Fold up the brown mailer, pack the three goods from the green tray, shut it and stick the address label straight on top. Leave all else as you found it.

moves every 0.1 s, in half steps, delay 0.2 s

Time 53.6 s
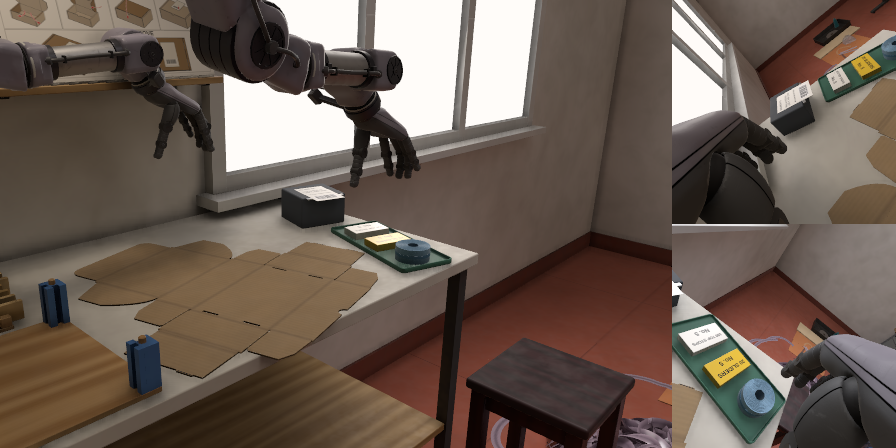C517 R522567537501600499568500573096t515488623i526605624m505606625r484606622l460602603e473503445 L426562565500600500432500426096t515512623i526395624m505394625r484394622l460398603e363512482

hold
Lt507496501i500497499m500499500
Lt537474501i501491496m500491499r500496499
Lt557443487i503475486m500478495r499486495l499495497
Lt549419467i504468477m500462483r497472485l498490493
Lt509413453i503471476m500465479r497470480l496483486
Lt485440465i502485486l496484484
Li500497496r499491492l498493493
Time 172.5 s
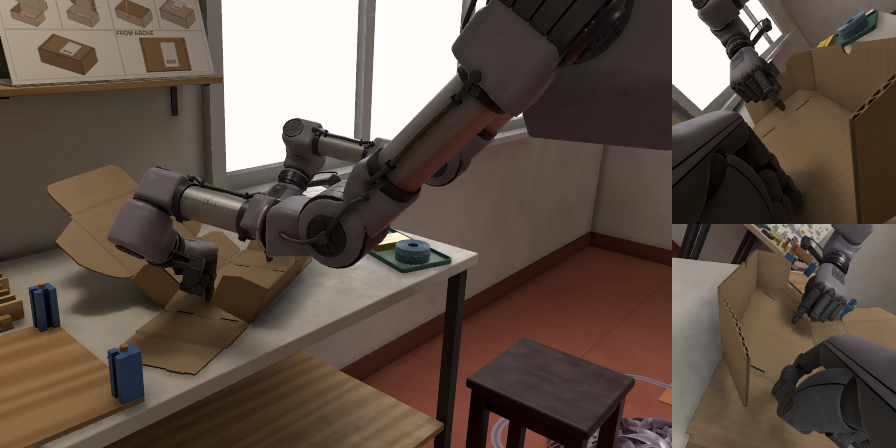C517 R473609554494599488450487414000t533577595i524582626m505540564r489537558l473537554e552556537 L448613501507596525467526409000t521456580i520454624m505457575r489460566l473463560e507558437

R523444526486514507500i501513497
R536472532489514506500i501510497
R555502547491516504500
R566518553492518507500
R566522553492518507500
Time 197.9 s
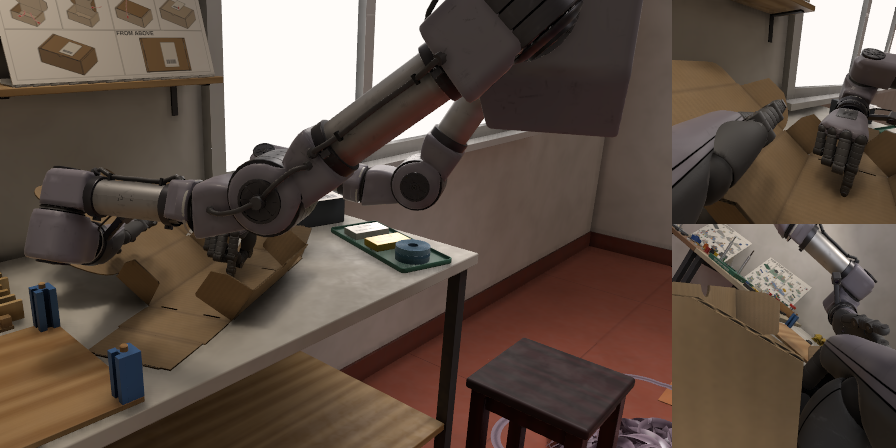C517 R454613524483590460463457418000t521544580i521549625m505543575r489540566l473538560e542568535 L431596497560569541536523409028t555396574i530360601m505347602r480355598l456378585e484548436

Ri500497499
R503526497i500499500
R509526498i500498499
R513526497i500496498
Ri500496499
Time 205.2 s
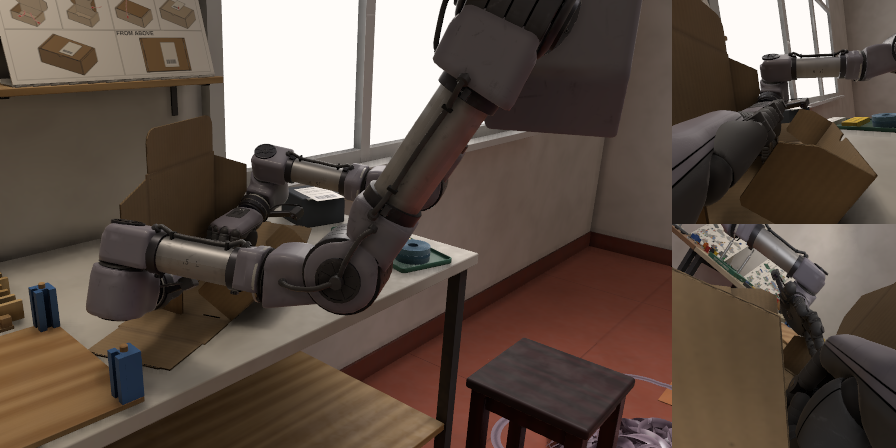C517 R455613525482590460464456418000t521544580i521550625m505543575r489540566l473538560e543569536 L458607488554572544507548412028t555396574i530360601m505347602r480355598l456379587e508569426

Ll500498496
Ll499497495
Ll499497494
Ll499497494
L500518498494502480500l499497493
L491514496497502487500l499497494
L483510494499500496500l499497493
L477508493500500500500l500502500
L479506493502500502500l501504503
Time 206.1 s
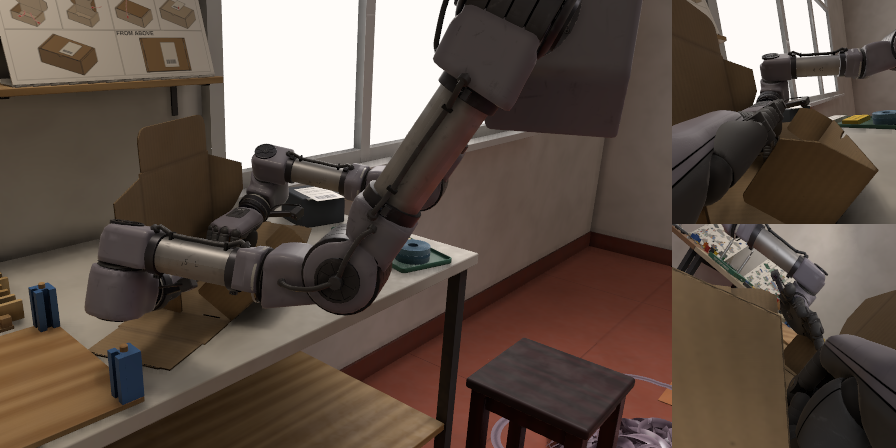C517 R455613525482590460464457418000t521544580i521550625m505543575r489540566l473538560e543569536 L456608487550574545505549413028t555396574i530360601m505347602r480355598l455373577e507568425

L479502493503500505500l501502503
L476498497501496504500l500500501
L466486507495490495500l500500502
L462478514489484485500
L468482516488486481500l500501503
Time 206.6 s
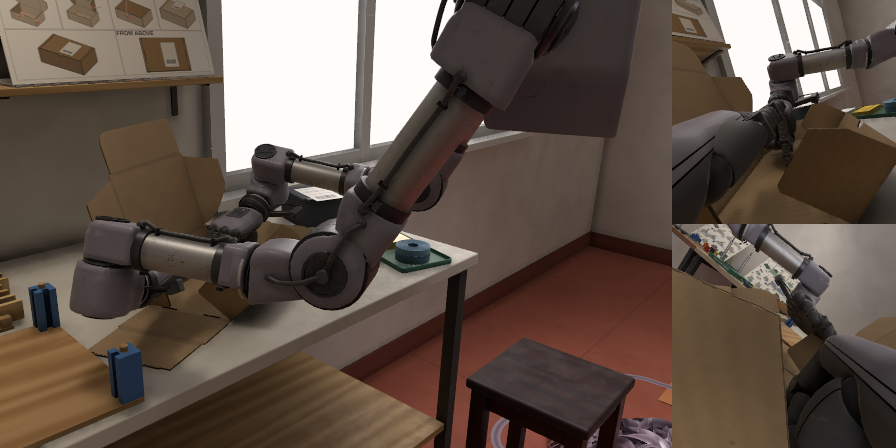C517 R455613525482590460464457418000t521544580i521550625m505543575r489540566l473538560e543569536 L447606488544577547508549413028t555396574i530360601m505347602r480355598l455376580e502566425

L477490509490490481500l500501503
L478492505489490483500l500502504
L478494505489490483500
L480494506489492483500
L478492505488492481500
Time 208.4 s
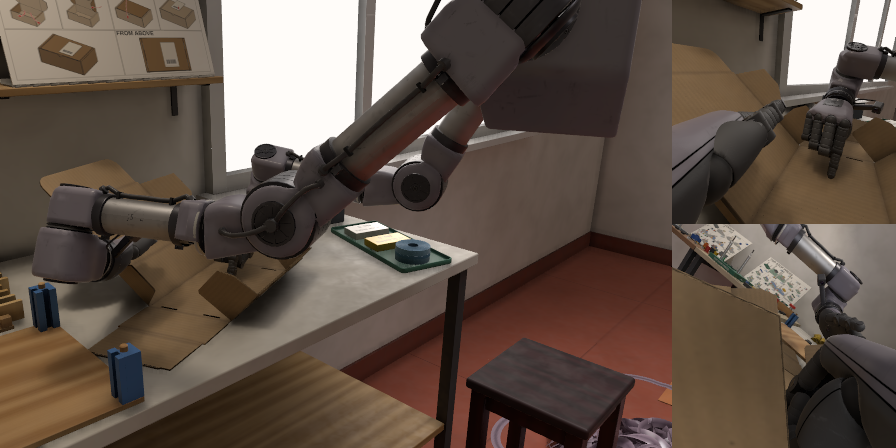C517 R455613525482590460464456418000t521544580i521550625m505543575r489540566l473538560e543569536 L436600493559569541533526409028t555396574i530360601m505347602r480355598l456378585e489554433

L513502488502500517500
L524500483503500531500
L531502482504502536500
Ri500502500 L526498485504502538500
L524498483504502538500
Ri500502500 L524500483504502538500
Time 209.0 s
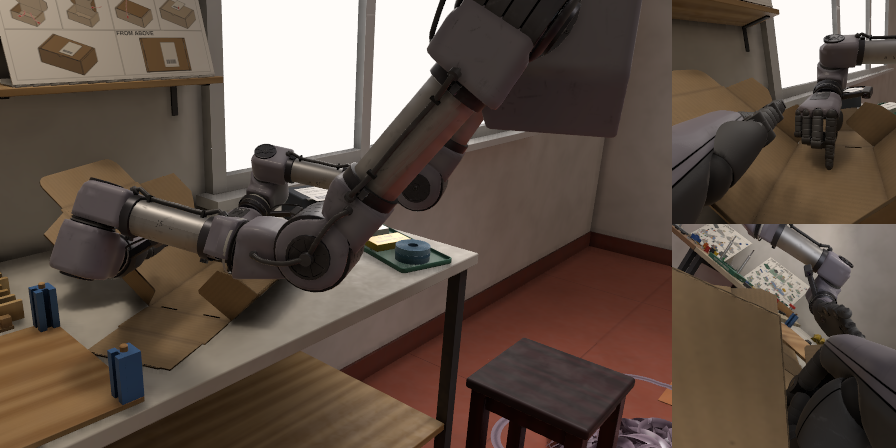C517 R455613525482590460464456418000t521544580i521550625m505543575r489540566l473538560e543569536 L439600490539582543524536410028t555396574i530360601m505347602r480355598l456378585e502565428

L520498484504502536500
L520496484504502536500
L518496483504502538500
L513496480503502535500
L488490463497502522500
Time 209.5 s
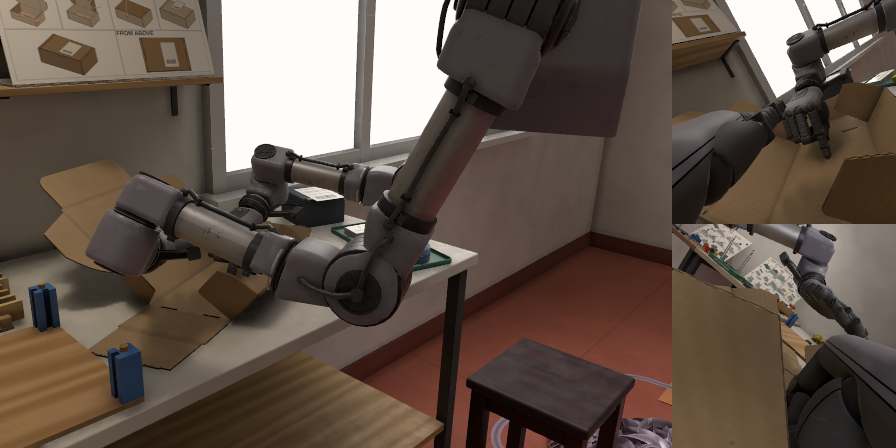C517 R455613525482590460464456418000t521544580i521550625m505543575r489540566l473538560e543569536 L443599486508589545507545411028t555396574i530360601m505347602r480355598l456378585e516573424

L462484440490502506500
L448482427486500499500
Ri500501500 L450484428486500499500
L454482431486500499500
L452482430486500499500
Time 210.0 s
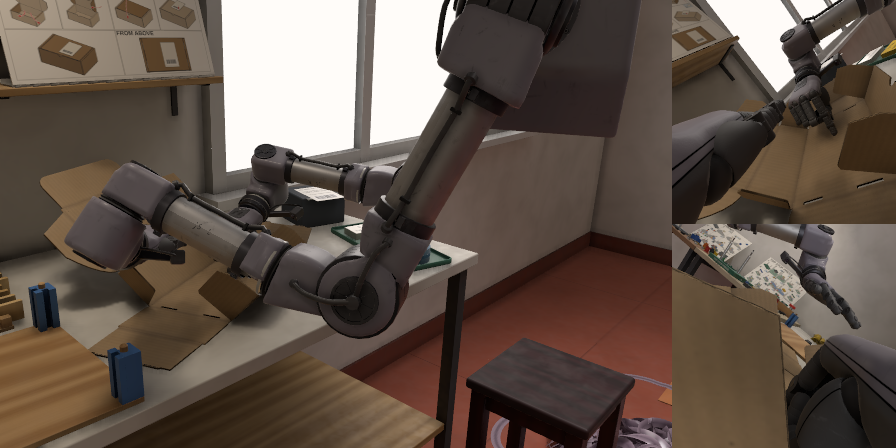C517 R455613525482590460464456418000t521544580i521550625m505543575r489540566l473538560e543569536 L432595470500593537502537407028t555396574i530360601m505347602r480355598l456378585e509570414

L452482430486500499500
L455484435487500501500
L474492460492500500500
hold
Ri500502500
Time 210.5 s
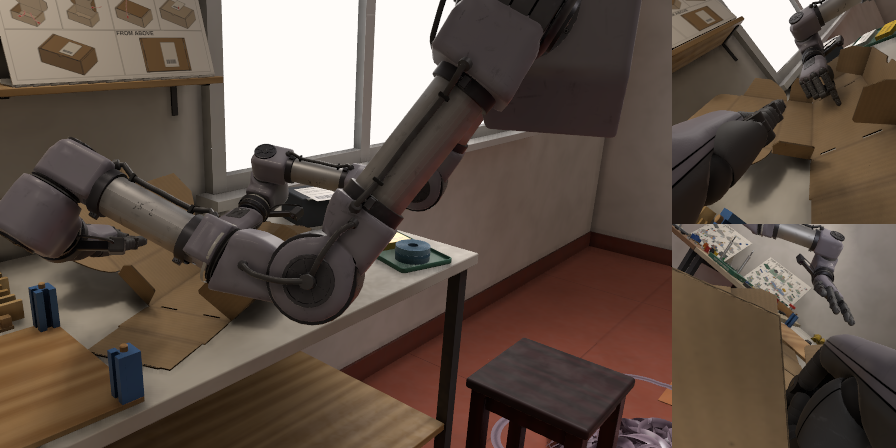C517 R455613525482590460464456418000t521544580i521549625m505543575r489540566l473538560e543569536 L421591455501596528502528404028t555396574i530360601m505347602r480355598l456378585e498562406

hold
L503500497
Lt501502503i500499498m500508508r500502502
Lt499509510i499508508m500550525r502522517l502508508
Lt493515516i498517514m500598506r507577519l510546519
Lt483520516i498521515m500599456r509602480l517579497
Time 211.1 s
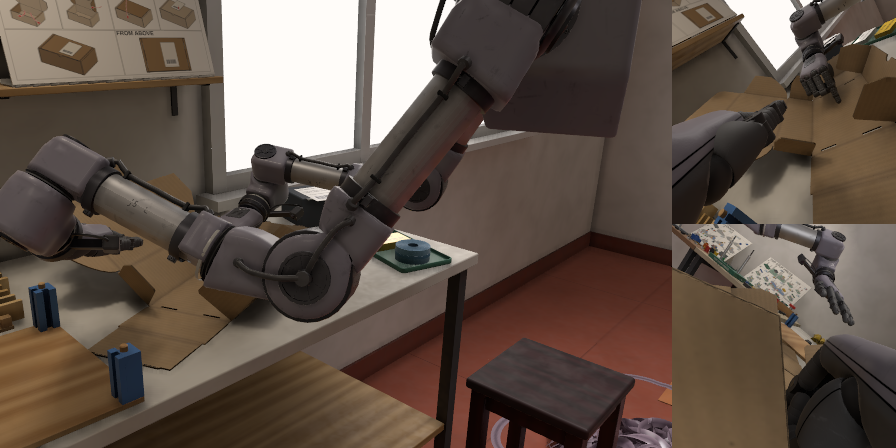C517 R455613525482590460464456418000t521544580i521550625m505543575r489540566l473538560e543569536 L422591455501596527502527404021t555399578i530362604m505363616r481361604l456380588e497562406

Lt481517510i498519511m500557439r506576443l514572461
Lt486508502i499511505r502529447l507535454
Lt493506502i500505501m500500487l501507474
Lt497503501i500500499m500500496r500500494l500500491
L498506498r500499496l500500495
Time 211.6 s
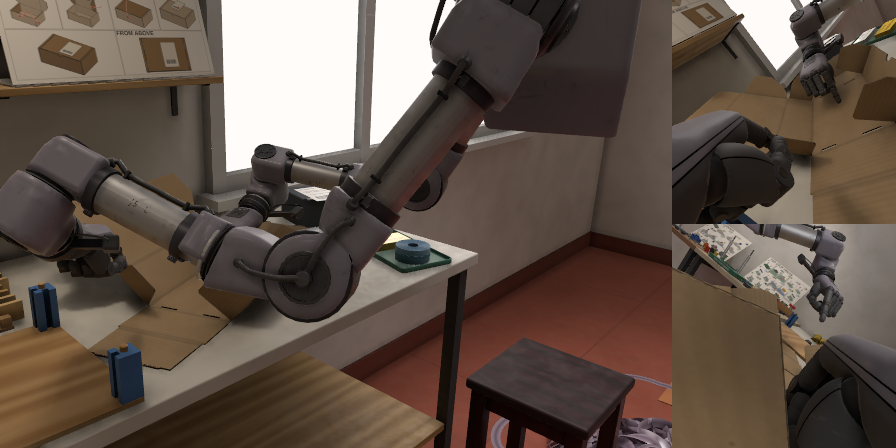C517 R455613525482590460464456418000t521544580i521550625m505543575r489540566l473538560e543569536 L422591455501596527502527404000t534419593i526393624m505460566r489463563l473464559e497562406

L481524502496500501500
Ri500502500 L463544508492500500500
Ri500502500 L459554511490500500500
L460554514490500500500
L482540525494504501500
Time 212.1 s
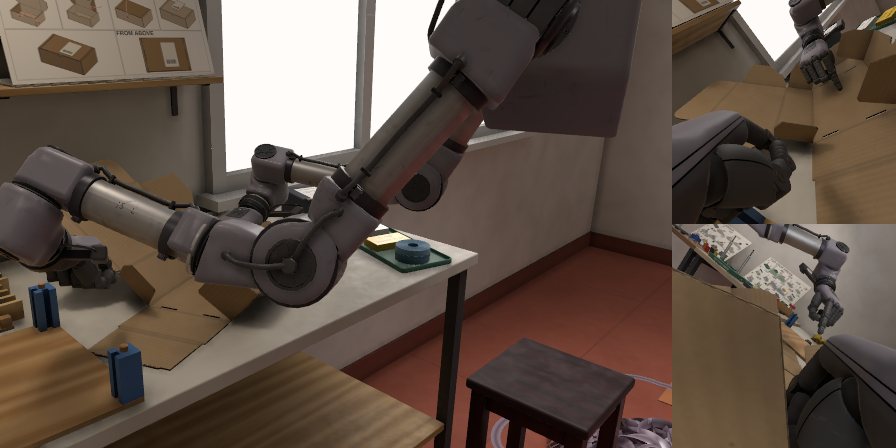C517 R455613525482590460464457418000t521544580i521550625m505543575r489540566l473538560e543569535 L414599457501597523502523403000t533422594i526394624m505460564r489463559l473464554e491558413

L508524539498508502500
L519522543498510502500
L519518543500512500500
L524506530500510500500
L529496517
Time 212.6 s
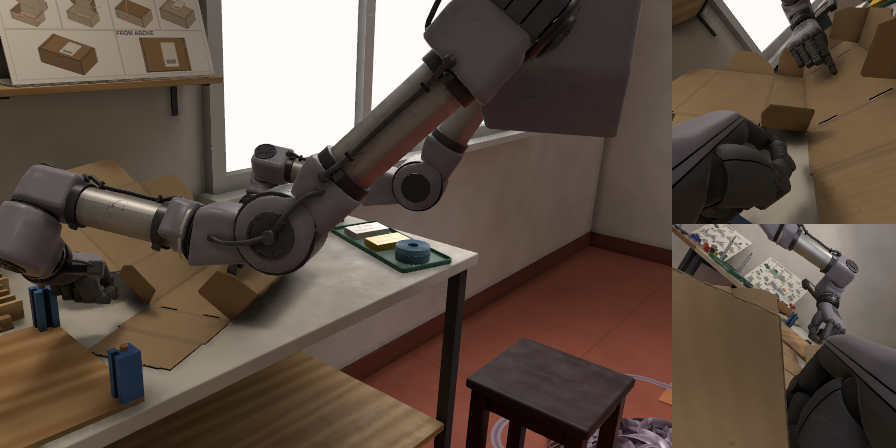C517 R455613525482590460464457418000t521544580i521550625m505543575r489540566l473538560e543569535 L414607467503598520495521402000t533422594i526394624m505460564r489463559l473464554e488555424

L532500513506498499500
L531506517515494499500
L533508519519492498500
L534508522517490498500
L530506523511484498500
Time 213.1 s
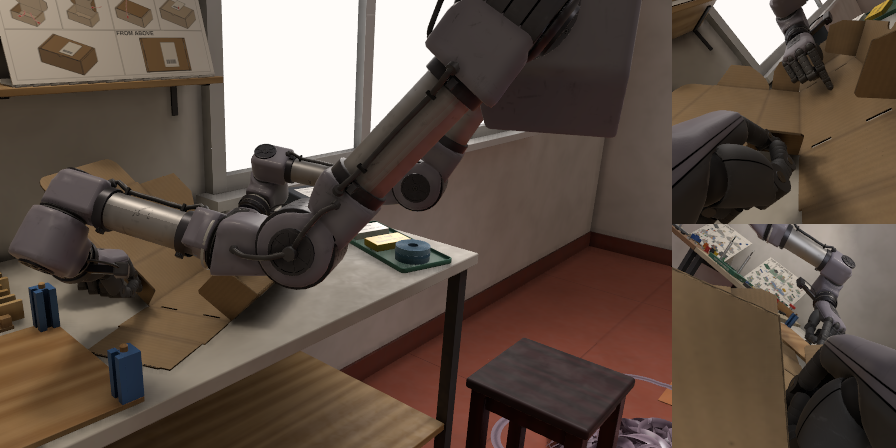C517 R455613525482590460464456418000t521544580i521550625m505543575r489540566l473538560e543569536 L422607474502596529497529404000t533422594i526394624m505460564r489463559l473464554e496562423

L525504524504480499500
L525504524502478500500
L525506526500476500500i501495497
L524512532500472500500i501494496
L518518539500470500500i501494496
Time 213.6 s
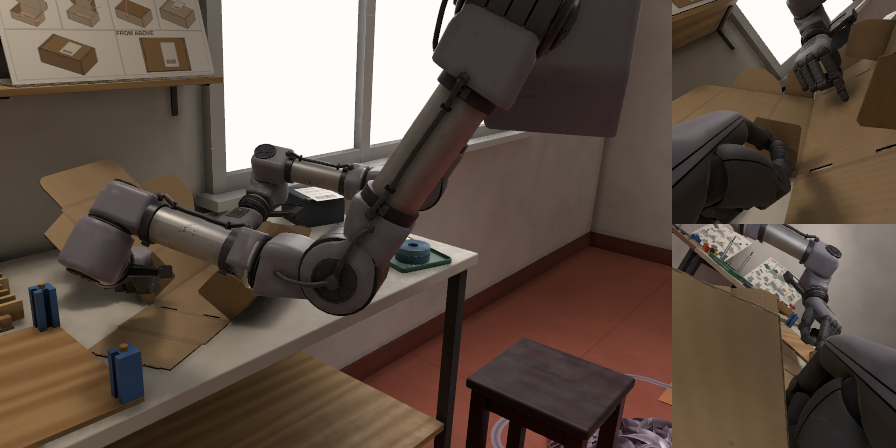C517 R455613525482590460464456418000t521544580i521550625m505543575r489540566l473538560e543569536 L428608481497594533514534407000t533422594i526395624m505460564r489463559l473464554e509570426

L510528539500472500500i501494495
L501528533500478502500i501494495
L500506500500498502500i501494495
L501482467498514500500i501495495
L499470451498522500500i500500498
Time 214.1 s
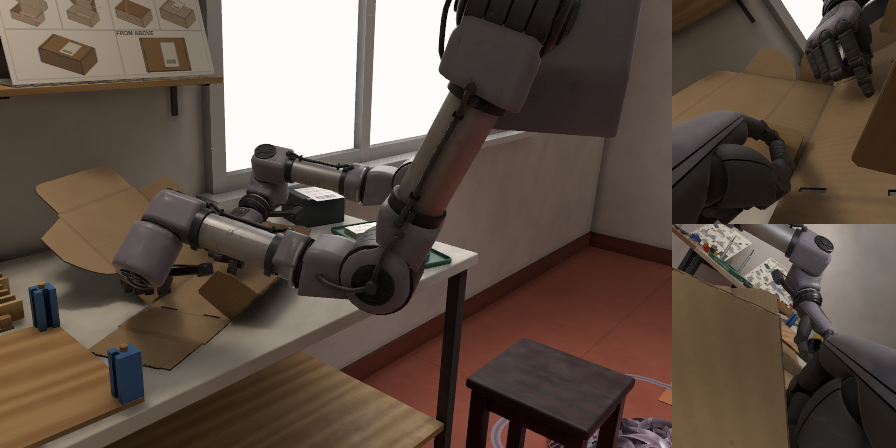C517 R455613525482590460464457418000t521544580i521551626m505543575r489540566l473538560e543569535 L430612490490594533532534411000t533422594i527388619m505460564r489463559l473464554e518572434

L499470451500524500500i500500499
Ri500502500 L488478452498524500500i500502502
L476488452496524499500i500502504
L468490452496522499500i500503504
L469488454497520497500i500503502
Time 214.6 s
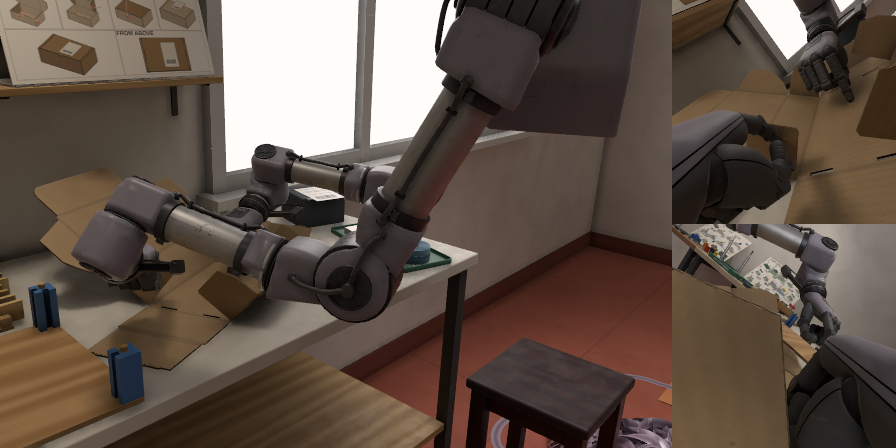C517 R455613525482590460464456418000t521544580i521550625m505543575r489540566l473538560e543569536 L427605477497595532512532406000t533422594i527387619m505460564r489463559l473464554e507569423

L478470460498516498500i500502501
L486450468502508500500
L491442474504504501500
L493446478504504499500
L495468485
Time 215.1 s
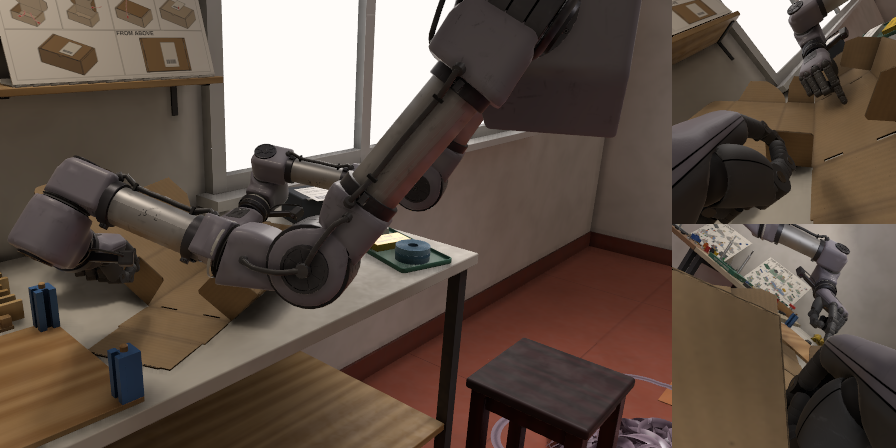C517 R455613525482590460464456418000t521544580i521550625m505543575r489540566l473538560e543569536 L421595468500594533500533405000t533422594i526390621m505460564r489463559l473464554e497563416

hold
Ri500502500
hold
L503500497
Lt505498500i501494497m500501505r500500501
Lt515491497i502485492m500496534r501502519l500501506
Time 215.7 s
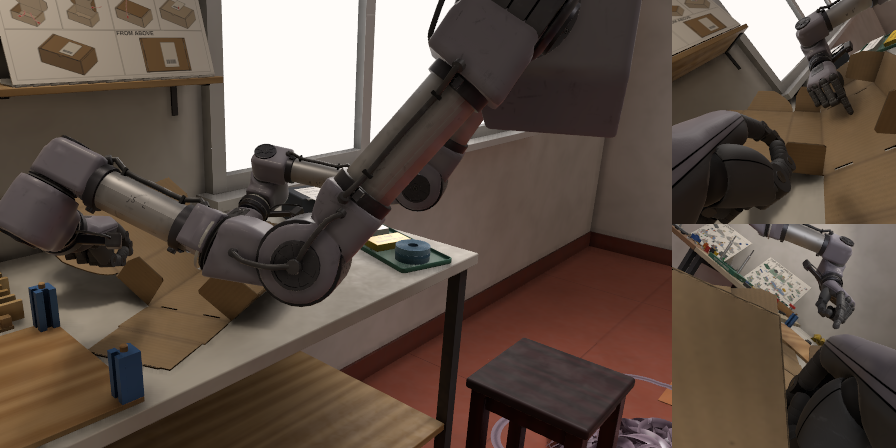C517 R455613525482590460464456418000t521544580i521550625m505543575r489540566l473538560e543569536 L420591467501594534499534406000t533422594i526390621m505460564r489463559l473464554e495561414

Lt520484491i503474482m500455561r499478553l499494532
Lt517480484i503475480m500396537r494423555l492457549
Lt511485483i502483485m500394501r491393515l483419526
Lt503491489i501492492r492418484l484426500
Lt498496496l491461485
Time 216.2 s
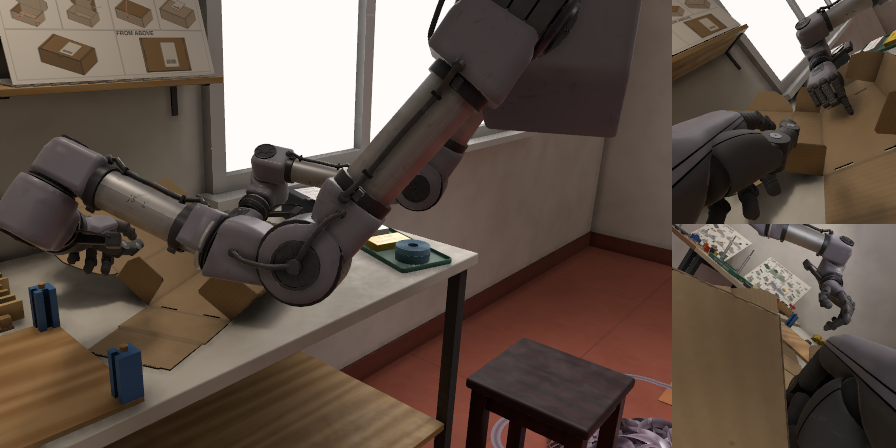C517 R455613525482590460464456418000t521544580i521550625m505543575r489540566l473538560e543569536 L420591467501594534499534406023t558401580i530359600m505368619r484392620l465422605e495561414

L503502497t496497498m500494494r499491491l498489492
L504502499500500498500t497498499l499494495
Ri500501500 L511508515499498485500l499495495
L517512532500496473500
L522514542501494467500
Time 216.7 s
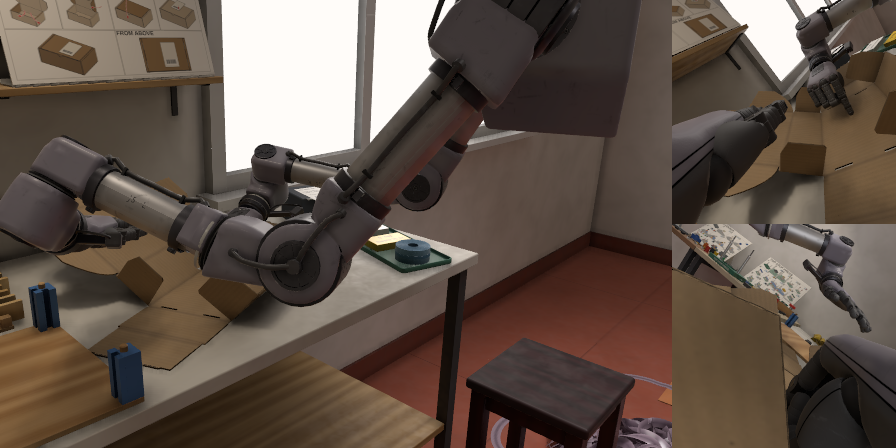C517 R455613525482590460464456418000t521544580i521550625m505543575r489540566l473538560e543569536 L420591467503594534500534406030t556397575i530357597m505346602r480356597l456379587e495561416

L522514540499492465500
L518512539499492467500
L518512541499494467500
L518512541501494467500
L516512540501492467500
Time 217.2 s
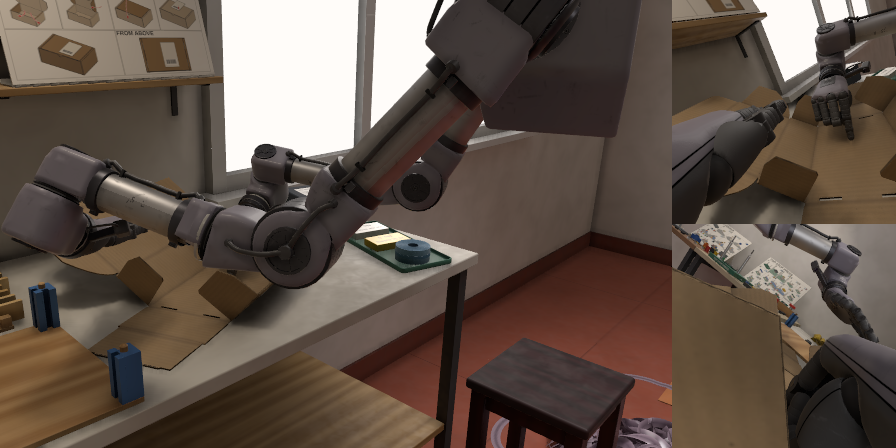C517 R455613525482590460464456418000t521544580i521550625m505543575r489540566l473538560e543569535 L426594479530589535516532407030t555396575i530357597m505346602r480356597l456378585e492558425

L514512540501492467500
L512510539499494467500
L509510541499494467500
Ri500502500 L510512537501492469500
L528522514500496482500
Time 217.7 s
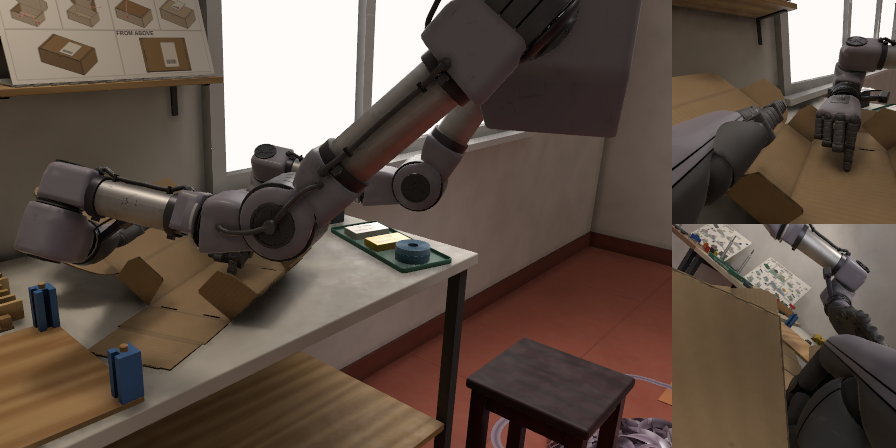C517 R455613525482590460464456418000t521544580i521550625m505543575r489540566l473538560e543569535 L430596491554575538531524408030t555396575i530357597m505346602r480356597l456378585e486551434

L539530490501500496500
L539528482505502507500
L526516485507504514500
L521510488509504514500
L521510488511506515500
